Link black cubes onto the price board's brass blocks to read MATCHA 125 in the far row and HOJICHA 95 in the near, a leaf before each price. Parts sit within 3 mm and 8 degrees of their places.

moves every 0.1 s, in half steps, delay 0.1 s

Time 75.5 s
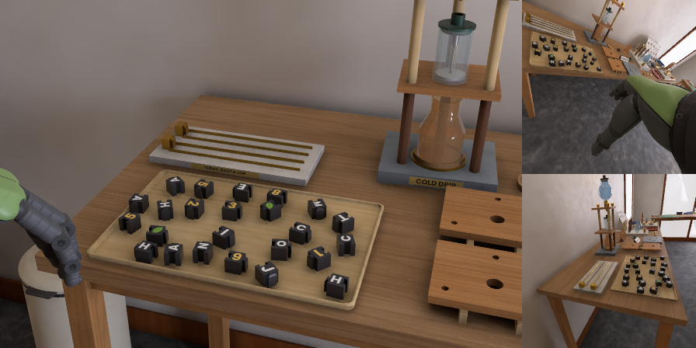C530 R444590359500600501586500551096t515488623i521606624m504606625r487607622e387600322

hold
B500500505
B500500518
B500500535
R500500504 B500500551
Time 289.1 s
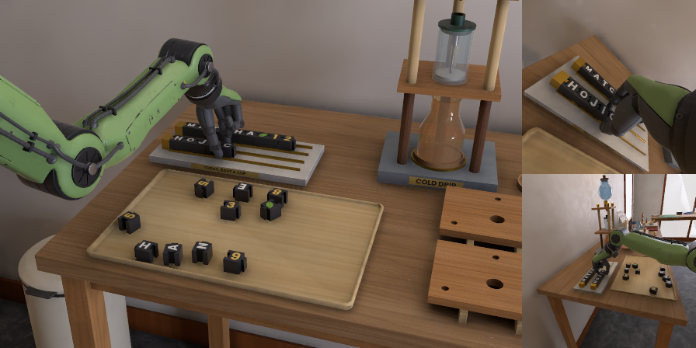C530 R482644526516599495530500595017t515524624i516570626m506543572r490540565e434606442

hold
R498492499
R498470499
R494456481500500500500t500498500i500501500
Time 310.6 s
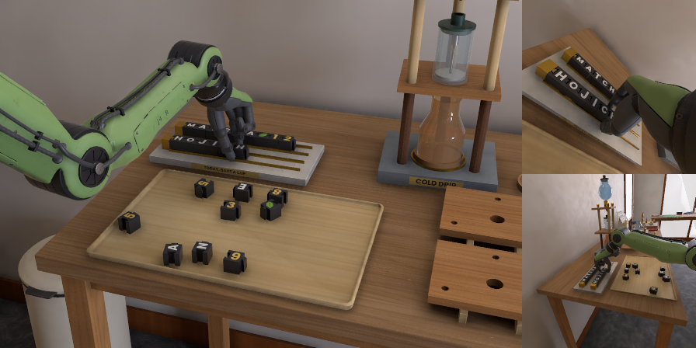C530 R487644524518598494532500595018t514524624i515570625m507545569r490540564e437606441

Rm500500502
Rr500500501
R500492500m500500502
R500472497
R496456485500498497500t500496500i500504500
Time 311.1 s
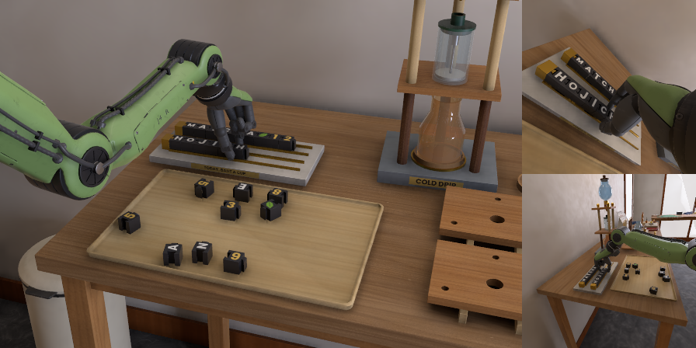C530 R487643524518598494532500595018t515524624i515570625m507545572r490540566e437606441

R486458448497494493500m500499501
R473472411495492489500t500496500
R468488390495492486500m500499501
R467498382496492485500
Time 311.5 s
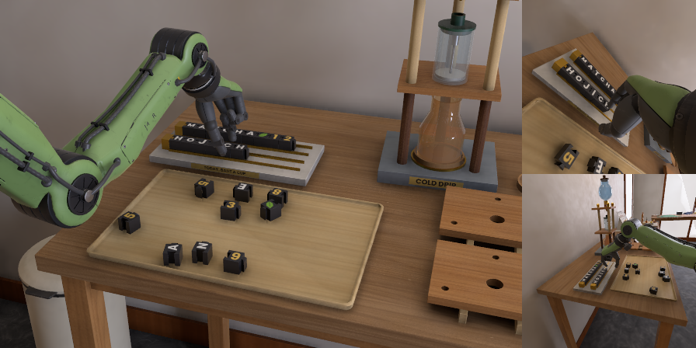C530 R483635511525597493528500596023t515520624i515574625m507544573r490540566e435612434

R465502381496494485500
R467502379493494485500
R465502378493494485500
R467502379496494485500
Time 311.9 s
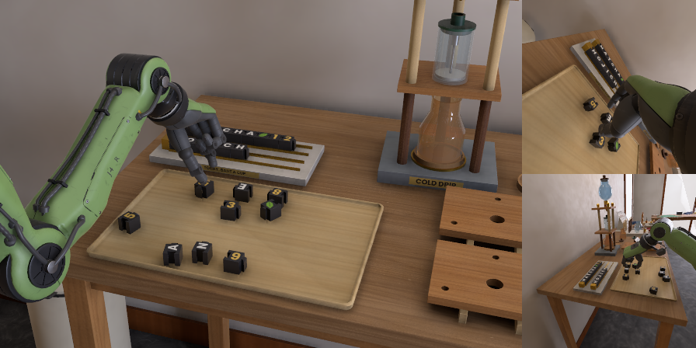C530 R476635486536593492523500597024t515520624i515574625m507543574r490540566e428623411

R467504379496494485500
R467506385496494485500
R469510396495492486500
R475518412495490489500
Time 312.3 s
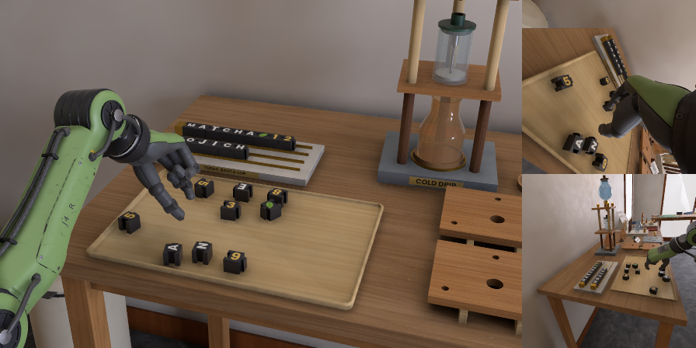C530 R469636461547588492518499598024t515520624i515574625m507543574r490540566e424625383

R484528441497490493500
R490530463498492496500
R496518485
R500506497
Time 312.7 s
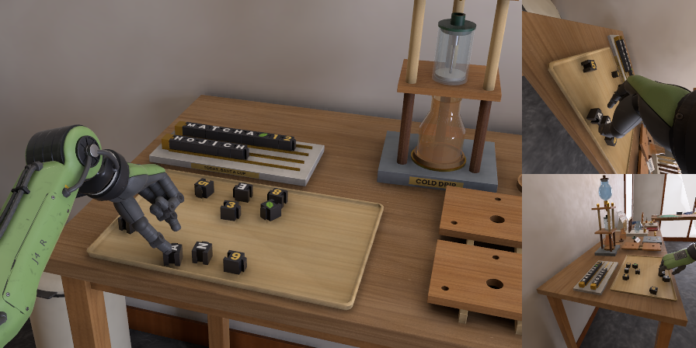C530 R466641449552585494512500599024t515520624i515574625m507543574r490540566e422620362

R500502500500500500500
R500500500
hold
R500504503
